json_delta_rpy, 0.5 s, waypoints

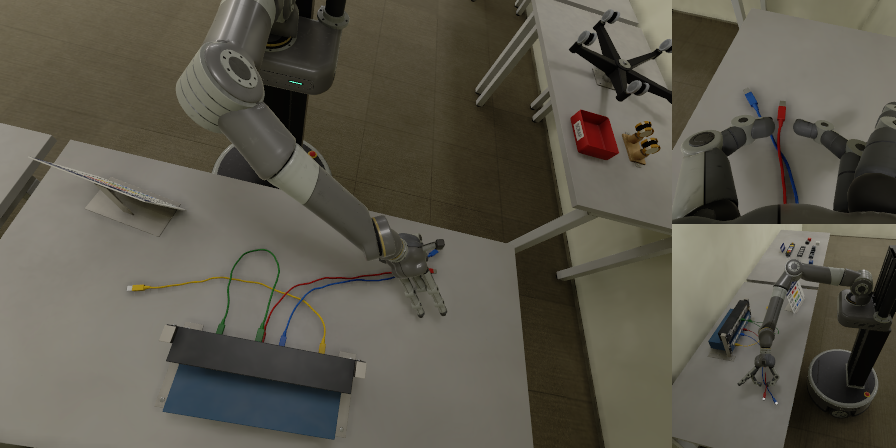R 527 531 57, -8 74 -67, 99 12 2, 22, tips 0 -24 158, 30 125 157, 0 22 160, -30 123 158. Base. Camera 801 163 820, -42 12 -90, -11 98 18

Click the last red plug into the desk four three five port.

{"arm": {"position": {"x": -3.3, "y": 21.0, "z": -24.2}, "rotation": {"roll": 0.3, "pitch": -3.9, "yaw": -2.2}, "grip": 0.15, "thumb": {"thumb_x": 0.0, "thumb_y": -0.8, "thumb_z": 0.5}, "index": {"index_x": 0.0, "index_y": -0.1, "index_z": 0.1}, "middle": {"middle_x": 0.0, "middle_y": 0.3, "middle_z": 0.2}, "ring": {"ring_x": 0.0, "ring_y": 1.9, "ring_z": -1.4}}}
